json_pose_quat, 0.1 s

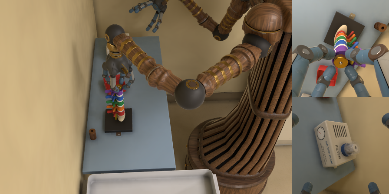R 646 -327 199, 63 59 -50, 73 -66 16, 195, tips 0 -110 179, 109 0 179, 0 109 179, -109 0 179. L 675 326 257, 0 0 -100, 17 99 0, 33, tips 0 26 178, 27 0 179, 0 -26 179, -27 0 179. Base. Camera 413 1451 1328, 9 -70 -71, -99 -12 0
{"right": {"position": [0.646, -0.327, 0.199], "rotation": [0.140, -0.775, -0.388, -0.479], "gripper": 0.195, "thumb": [0.000, -0.110, 0.179], "index": [0.109, 0.000, 0.179], "middle": [0.000, 0.109, 0.179], "ring": [-0.109, 0.000, 0.179]}, "left": {"position": [0.675, 0.326, 0.257], "rotation": [0.001, 0.086, 0.996, 0.001], "gripper": 0.033, "thumb": [0.000, 0.026, 0.178], "index": [0.027, 0.000, 0.179], "middle": [0.000, -0.026, 0.179], "ring": [-0.027, 0.000, 0.179]}, "base": [0.000, 0.000, 0.000]}

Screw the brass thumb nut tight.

{"right": {"position": [0.646, -0.328, 0.199]}, "left": {"position": [0.676, 0.325, 0.257], "rotation": [0.001, -0.112, 0.994, 0.000], "gripper": 0.034, "ring": [-0.026, -0.001, 0.178]}}
